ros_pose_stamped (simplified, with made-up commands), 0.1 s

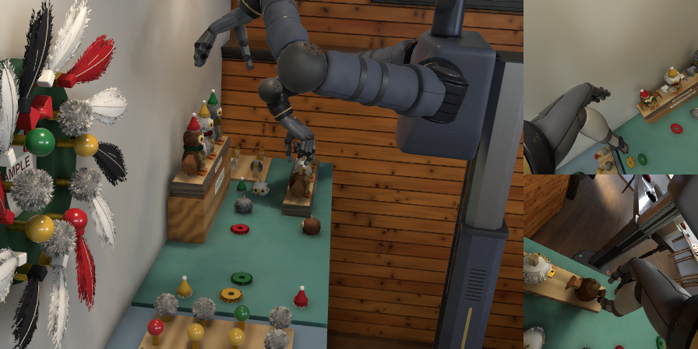R 398 -168 150, 4 6 -100, -99 11 -3, 19, tips 15 23 124, 16 71 126, 6 43 73, -10 40 65, -22 39 59. L 554 134 481, 0 0 -100, -100 0 0, 96, tips 15 12 123, 21 -106 124, 4 -106 125, -13 -107 122, -28 -104 102. Base. Camera 198 1539 775, 16 -91 -37, -98 -20 5
right_pose: {position: {x: 0.3976, y: -0.1677, z: 0.1498}, orientation: {x: -0.666, y: 0.745, z: 0.010, w: 0.033}}
right_gripper: {position: 0.0193}
right_thumb: {thumb_x: 0.0153, thumb_y: 0.0229, thumb_z: 0.1242}
right_index: {index_x: 0.0157, index_y: 0.0712, index_z: 0.1258}
right_middle: {middle_x: 0.0065, middle_y: 0.0432, middle_z: 0.0733}
right_ring: {ring_x: -0.0096, ring_y: 0.0400, ring_z: 0.0652}
right_little: {little_x: -0.0217, little_y: 0.0393, little_z: 0.0590}
left_pose: {position: {x: 0.5539, y: 0.1345, z: 0.4815}, orientation: {x: 0.707, y: -0.707, z: 0.000, w: 0.001}}
left_gripper: {position: 0.0960}
left_thumb: {thumb_x: 0.0151, thumb_y: 0.0120, thumb_z: 0.1231}
left_index: {index_x: 0.0211, index_y: -0.1057, index_z: 0.1242}
left_middle: {middle_x: 0.0040, middle_y: -0.1062, middle_z: 0.1253}
left_ring: {ring_x: -0.0125, ring_y: -0.1069, ring_z: 0.1215}
left_little: {little_x: -0.0281, little_y: -0.1044, little_z: 0.1022}
base: {forward: 0.0000, left: 0.0000, turn_left: 0.000}

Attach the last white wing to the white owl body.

right_pose: {position: {x: 0.4132, y: -0.1964, z: 0.1694}, orientation: {x: -0.554, y: 0.832, z: 0.006, w: 0.028}}
right_gripper: {position: 0.0196}
right_thumb: {thumb_x: 0.0154, thumb_y: 0.0226, thumb_z: 0.1243}
right_index: {index_x: 0.0157, index_y: 0.0711, index_z: 0.1258}
right_middle: {middle_x: 0.0065, middle_y: 0.0433, middle_z: 0.0737}
right_ring: {ring_x: -0.0097, ring_y: 0.0405, ring_z: 0.0651}
right_little: {little_x: -0.0215, little_y: 0.0394, little_z: 0.0591}
left_pose: {position: {x: 0.5539, y: 0.1338, z: 0.4817}, orientation: {x: 0.707, y: -0.707, z: 0.000, w: 0.000}}
base: {forward: 0.0001, left: 0.0000, turn_left: 0.000}
